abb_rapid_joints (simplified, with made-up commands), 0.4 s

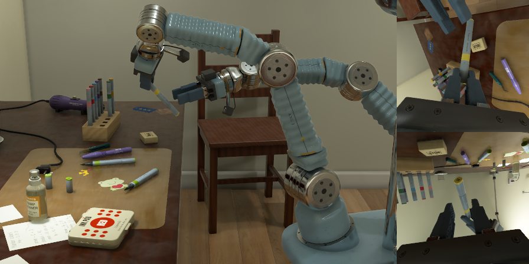R joints -50 59 32 59 20 19 -60, 305 507 145, -9 97 -22, -99 -11 -9, 34. L joints 97 -7 22 65 35 93 -12, 287 601 196, 62 -4 -78, -66 50 -55, 15. Torso joints 255. Camera -1251 887 555, 92 -26 -31, -27 -96 0
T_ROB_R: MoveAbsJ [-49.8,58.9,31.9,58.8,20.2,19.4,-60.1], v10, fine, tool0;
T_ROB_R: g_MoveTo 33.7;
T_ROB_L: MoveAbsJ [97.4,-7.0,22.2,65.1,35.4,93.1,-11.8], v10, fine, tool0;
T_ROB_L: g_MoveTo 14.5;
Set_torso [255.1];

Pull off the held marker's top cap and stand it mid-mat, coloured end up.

T_ROB_R: MoveAbsJ [-53.8,63.9,29.4,50.9,19.1,21.3,-58.6], v80, fine, tool0;
T_ROB_L: g_MoveTo 0.0;
